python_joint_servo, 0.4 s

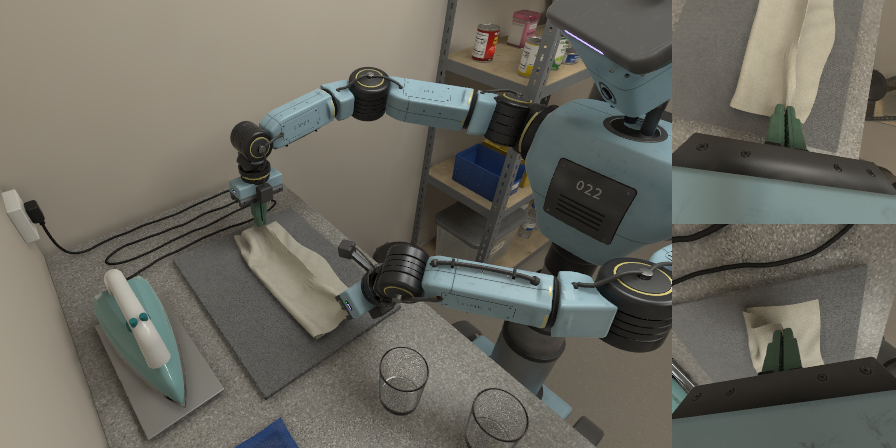R joints 102 55 -114 57 -76 80 -92, 531 -513 65, 4 1 -100, -100 -4 -4, 2. L joints 90 -7 -98 53 112 -53 144, 524 -186 67, 6 -56 -82, -100 -4 -4, 2. Torso joints 287. Camera 860 214 706, -47 -61 -64, -79 61 0
right.servo_j([1.785, 0.953, -1.994, 0.998, -1.324, 1.390, -1.605])
right.gripper.move(0.002)
left.servo_j([1.565, -0.119, -1.706, 0.923, 1.950, -0.926, 2.518])
left.gripper.move(0.002)
torso.move(0.287)

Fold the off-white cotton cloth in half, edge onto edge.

right.servo_j([1.770, 1.003, -2.048, 1.098, -1.330, 1.348, -1.563])
right.gripper.move(0.004)
left.servo_j([1.519, -0.098, -1.732, 1.000, 1.926, -0.879, 2.572])
left.gripper.move(0.004)
